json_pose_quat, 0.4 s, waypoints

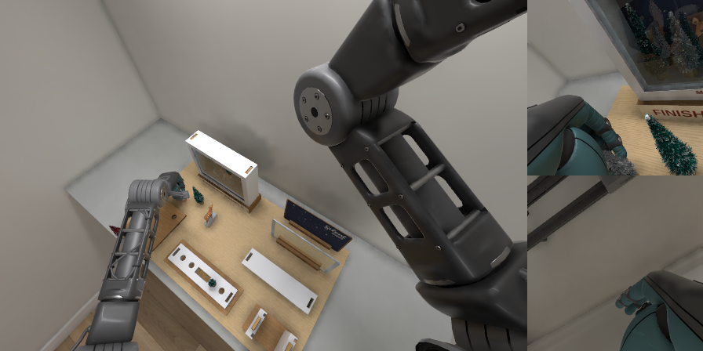R 303 -250 1040, 93 -5 36, -36 0 93, 96, tips 15 -12 123, 21 106 124, 4 106 125, -13 107 122. L 690 -17 76, 0 1 -100, -90 43 0, 15, tips 15 -31 124, 24 -61 126, 7 -62 125, -10 -41 58. Base. Head -36 57. Camera 217 -41 767, 44 -32 -84, -58 -81 0
{"right": {"position": [0.303, -0.250, 1.040], "rotation": [0.593, 0.414, 0.387, 0.572], "gripper": 0.096, "thumb": [0.015, -0.012, 0.123], "index": [0.021, 0.106, 0.124], "middle": [0.004, 0.106, 0.125], "ring": [-0.013, 0.107, 0.122]}, "left": {"position": [0.690, -0.017, 0.076], "rotation": [0.003, -0.533, 0.846, 0.002], "gripper": 0.015, "thumb": [0.015, -0.031, 0.124], "index": [0.024, -0.061, 0.126], "middle": [0.007, -0.062, 0.125], "ring": [-0.010, -0.041, 0.058]}, "base": [0.000, 0.000, 0.000], "head": [-0.621, 0.996]}

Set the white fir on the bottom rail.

{"right": {"position": [0.303, -0.250, 1.039], "rotation": [0.595, 0.411, 0.392, 0.569]}, "left": {"position": [0.630, 0.002, 0.096], "gripper": 0.001, "thumb": [0.016, -0.041, 0.121], "index": [0.023, -0.057, 0.125], "middle": [0.006, -0.058, 0.124], "ring": [-0.010, -0.041, 0.057]}}
